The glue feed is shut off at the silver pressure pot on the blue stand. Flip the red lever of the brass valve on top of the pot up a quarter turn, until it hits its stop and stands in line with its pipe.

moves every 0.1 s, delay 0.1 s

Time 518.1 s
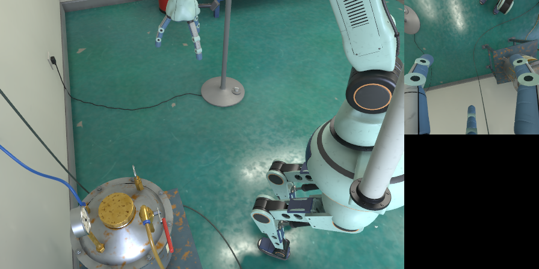C551 R485634448499600500455500411142t500418647i571541647m429541647e562546414

hold
R500500497500501501500
R501500493500502503500
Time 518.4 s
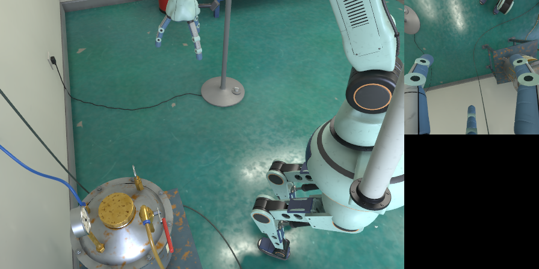C551 R485634448499600500454499411142t500418647i571541647m429541647e562546413

R502501484500503505500
R502502475499505509500
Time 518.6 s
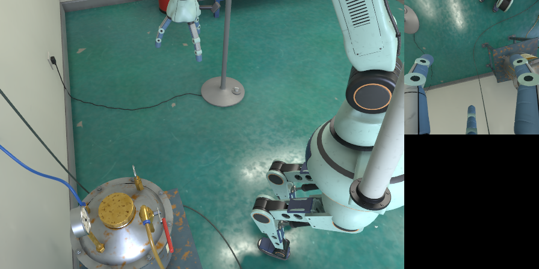C551 R486635445495600500452498412142t500418647i571541647m429541647e565544412

R503503465498509513500
R504504456497511516500
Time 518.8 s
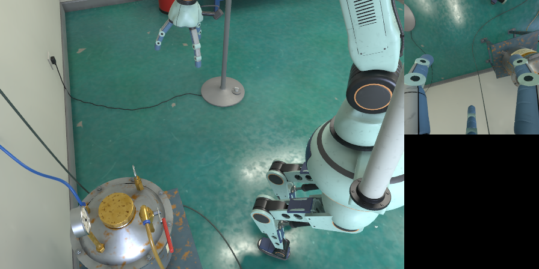C551 R486635438486599499447492415142t500418647i571541647m429541647e570541408

R505505448495512518500
R505506444494513519500
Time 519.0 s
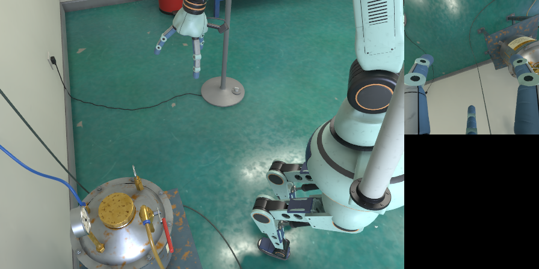C551 R486636427473596498442482421142t500418647i571541647m429541647e578537404

R505507443493514519500
R505508443491513519500
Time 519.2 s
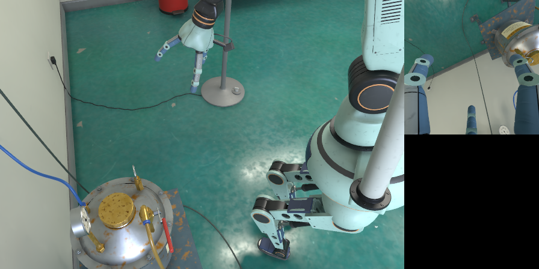C551 R487638414459591497437470428142t500418647i571541647m429541647e586535401

R505509443490512518500
R504510443489511516500
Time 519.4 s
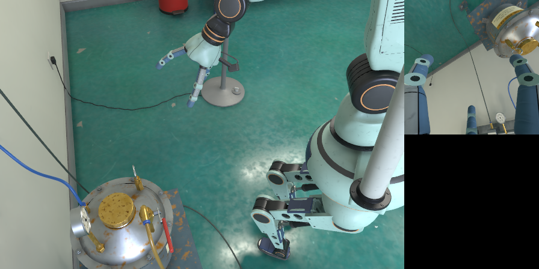C551 R488639402447585496436456437142t500418647i571541647m429541647e591533400

R504511443488510515500
R503511442488509514500
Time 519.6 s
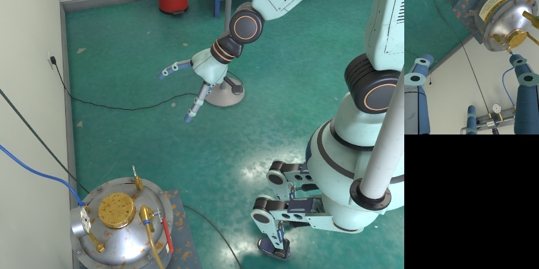C551 R489642390437577493437444446142t500418647i571541647m429541647e591533399

R503510440488508513500
R503511440489506512500
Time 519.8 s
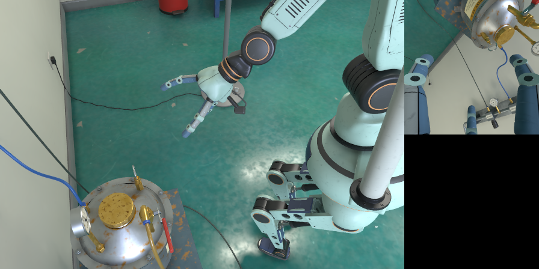C551 R489644378430570491439434455142t500418647i571541647m429541647e588534399

R503512440489505512500
R502513442489505512500
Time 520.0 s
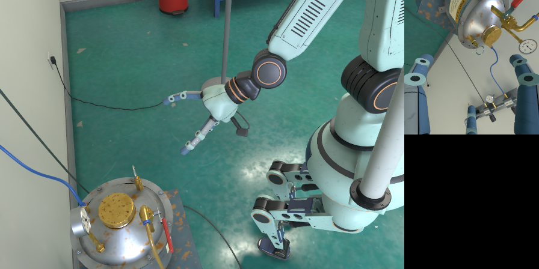C551 R490646365423563490444426463142t500418647i571541647m429541647e582535396

R502514442489505512500
R503516442490504512500
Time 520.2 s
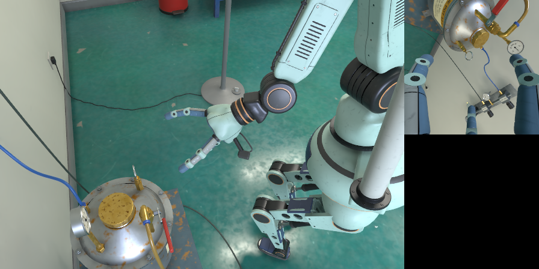C551 R491649353418555489449419472142t500418647i571541647m429541647e573538389

R503517443492504513500
R503518443492504515500
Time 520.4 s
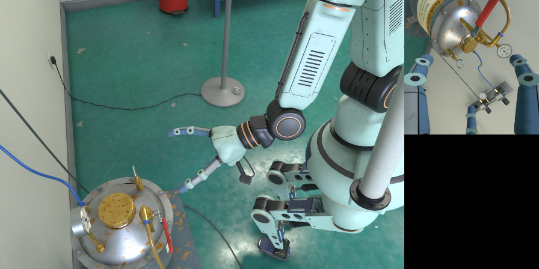C551 R491653340412547488456413479142t500418647i571541647m429541647e565543377

R502518446492503516500
R502518450491503517500
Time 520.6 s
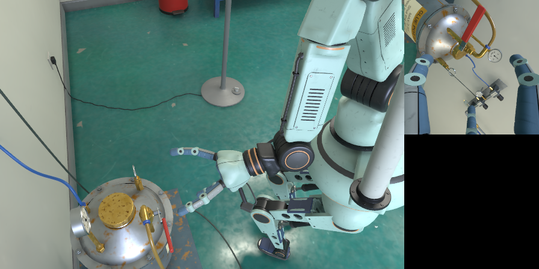C551 R492656328407536489466407486142t500418647i571541647m429541647e558551363

R502517457492503517500
R502515465493503515500
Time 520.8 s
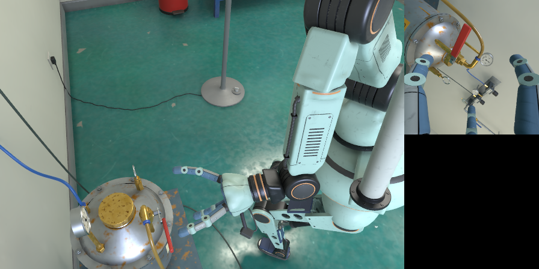C551 R492660319403523489478403492142t500418647i571541647m429541647e554561350

R502512475495502511500
R501508485496501507500
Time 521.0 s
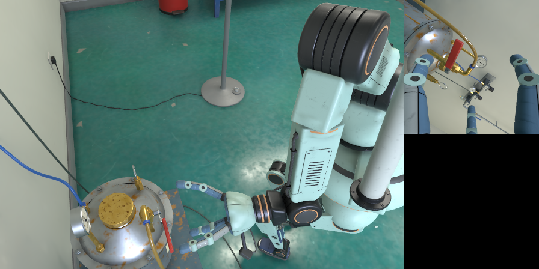C551 R493662313401514491486401497142t500418647i571541647m429541647e552569341

R500504493498501504500
R500502497
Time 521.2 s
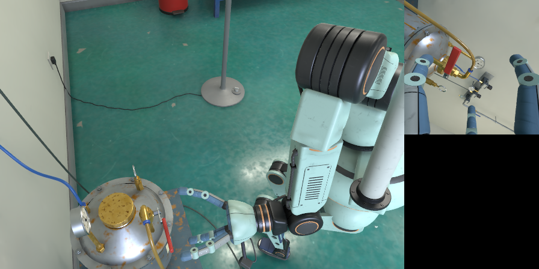C551 R493663311401511491489401499142t500418647i571541647m429541647e552572338

hold
hold
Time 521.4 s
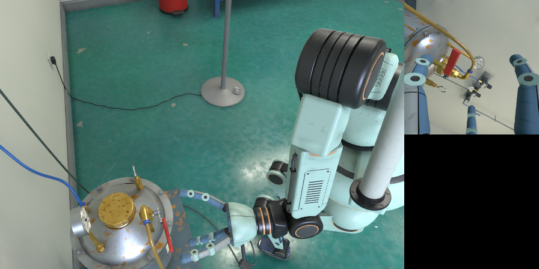C551 R493663311401511491489401499142t500418647i571541647m429541647e552572338

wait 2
R497501500
R492502498
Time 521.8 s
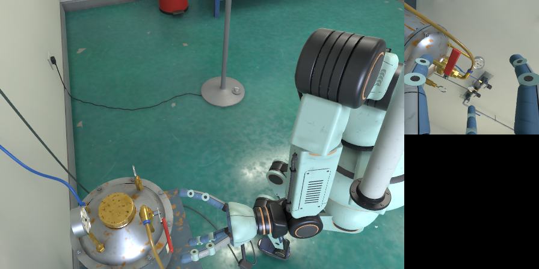C551 R493663311401511491489401499142t500418647i571541647m429541647e552572338

R485503496
R480503494
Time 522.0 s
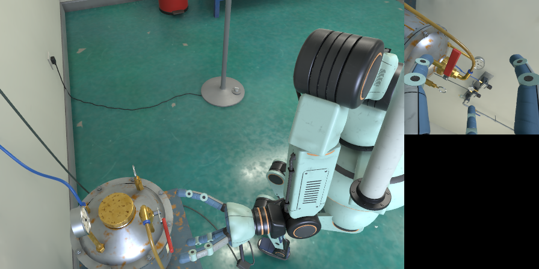C551 R491664310401511491489401499142t500418647i571541647m429541647e550573339

R478502493
R478500493
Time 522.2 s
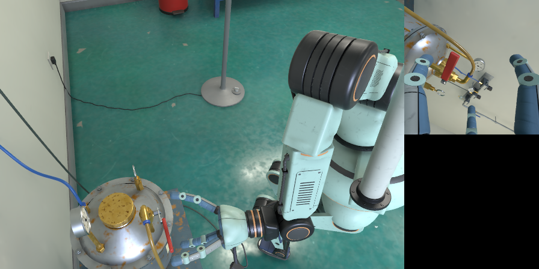C551 R486665309401511492489401499142t500418647i571541647m429541647e549574339

R483496495
R488493497
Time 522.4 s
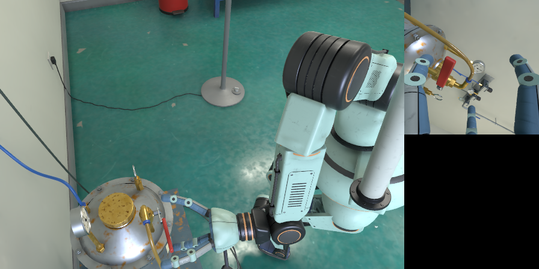C551 R481664307401511491489401499142t500418647i571541647m429541647e548575341

R493489497
R497486498
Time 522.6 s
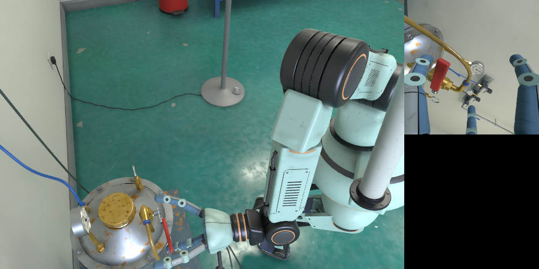C551 R479662307401511491489401499142t500418647i571541647m429541647e548573342

R500483499
R500479499t500505502
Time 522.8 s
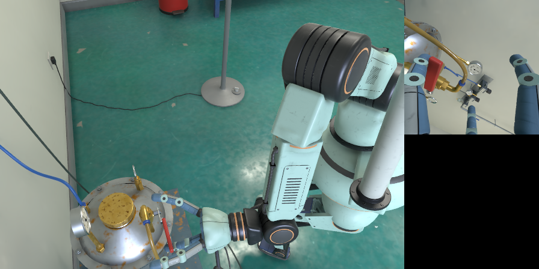C551 R479660307401511491489401498142t500411644i571541647m429541647e549571343

R500474502t500509504
R500471505t500512505
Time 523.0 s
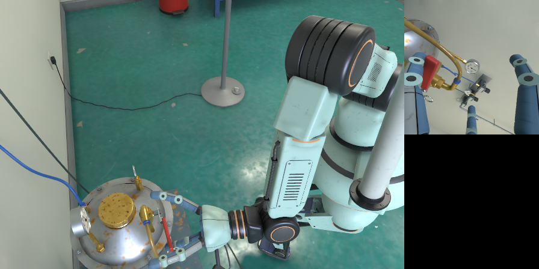C551 R478655306401510491490401499142t500409643i571541647m429541647e551567345

R498471509t500514506
R497472513t500516507
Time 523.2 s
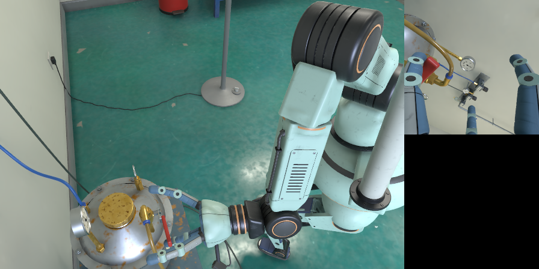C551 R478650308401510491490401499142t500410643i571541647m429541647e553563349

R495474518t500517507
R494476521t500517507
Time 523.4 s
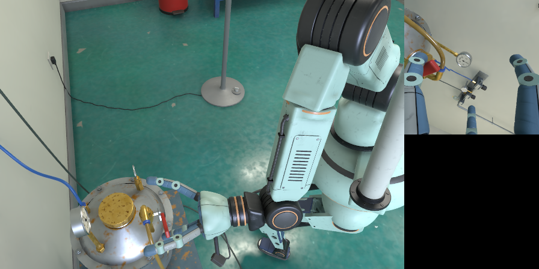C551 R477644311401510491490401499142t500412644i571541647m429541647e554558354

R493480523t500517506
R493484524t500518506
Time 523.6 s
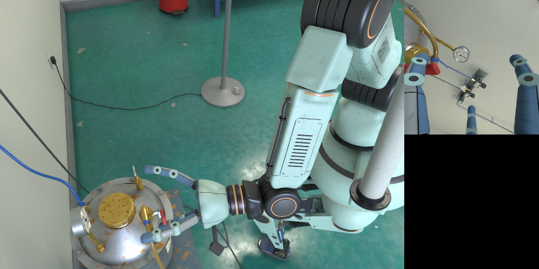C551 R476640315401511491489401500142t500414645i571541647m429541647e555555359

R493489523
R493492521t500517505
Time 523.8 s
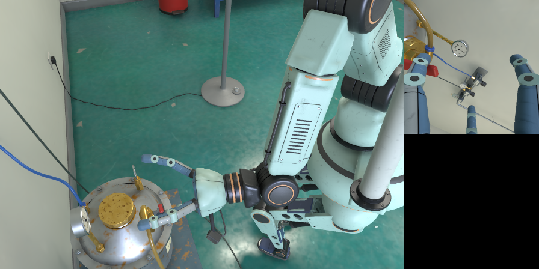C551 R475637319401511491489401500142t500417647i571541647m429541647e556553363

R494496519
R495499517
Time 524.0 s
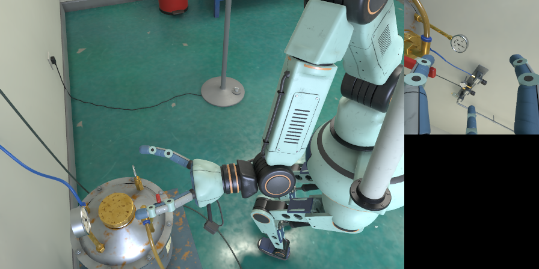C551 R473635323401511491489401501142t500422648i571541647m429541647e556552365

R496500514t500508502
R497500512t500507502
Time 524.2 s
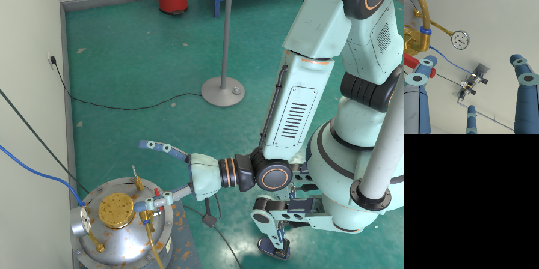C551 R473635325401511490489401501142t500424649i571541647m429541647e556551366

R497500512t500506501
Rt500505501
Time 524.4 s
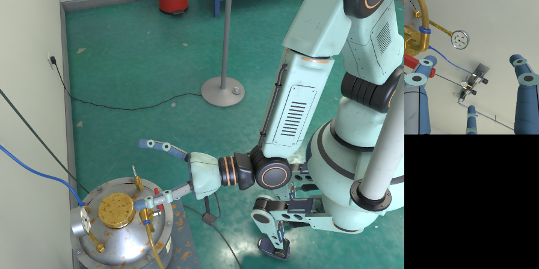C551 R473635325401511490489401503142t500423648i571541647m429541647e556551367

R497501511t500505501
Rt500504502
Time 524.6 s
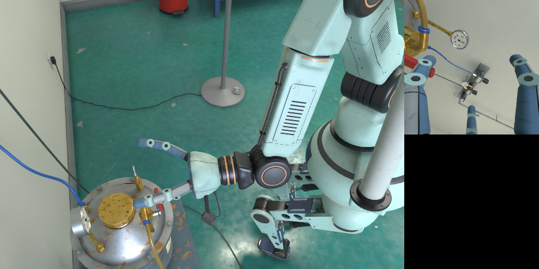C551 R472635325401511490489401504142t500422648i571541647m429541647e556551367

R498502510t500504502
R500502507t500504502
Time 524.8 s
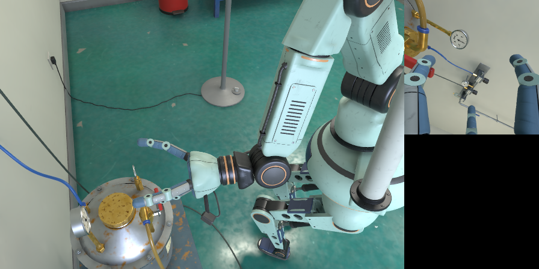C551 R472635325401511490489401505142t500421648i571541647m429541647e556551367

R502502502t500504501
R508500495t500503501
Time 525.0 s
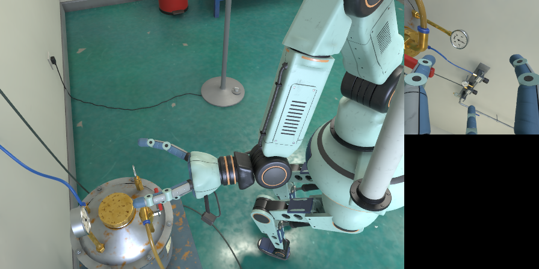C551 R473635325401511491489401504142t500421648i571541647m429541647e556551366

R515497486t500502500
R522492478t500499500
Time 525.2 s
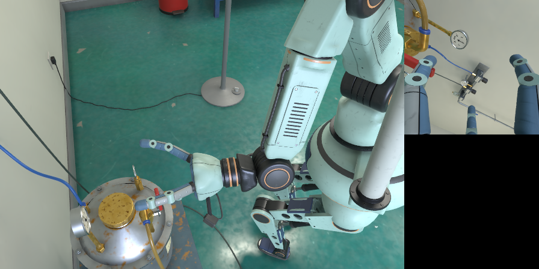C551 R476634322401510491489401501142t500424649i571541647m429541647e558551364

R524487474t500496498
R519483478t500495498
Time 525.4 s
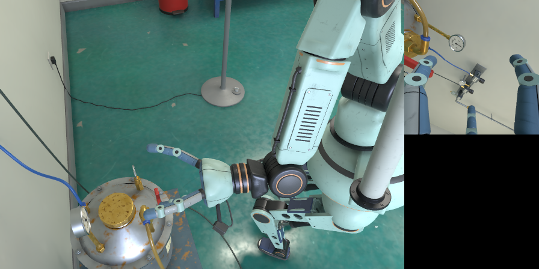C551 R481631317401511491489401499142t500422648i571541647m429541647e562549362

R512482483
R506485488
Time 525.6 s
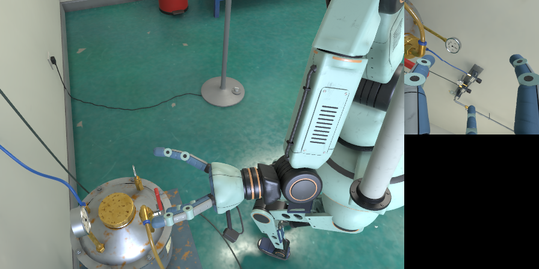C551 R484627313401511491489401499142t500419647i571541647m429541647e565547362

R502491492t500499500
R500496496
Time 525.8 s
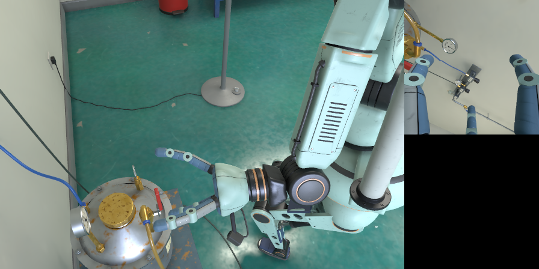C551 R485625311401511491489401499142t500418646i571541647m429541647e566546363

hold
hold
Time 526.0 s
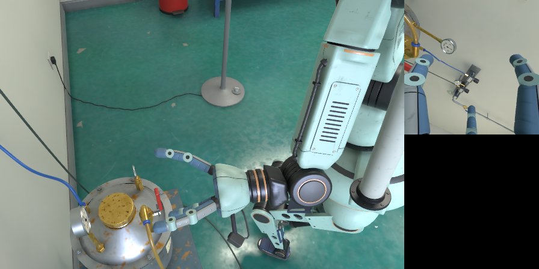C551 R485625311401511491489401499142t500418647i571541647m429541647e566546363

hold
hold
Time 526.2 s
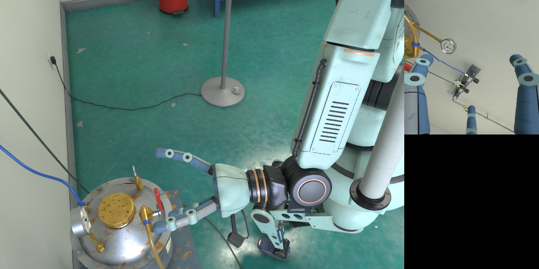C551 R485625311401511491489401499142t500418647i571541647m429541647e566546363

hold
hold
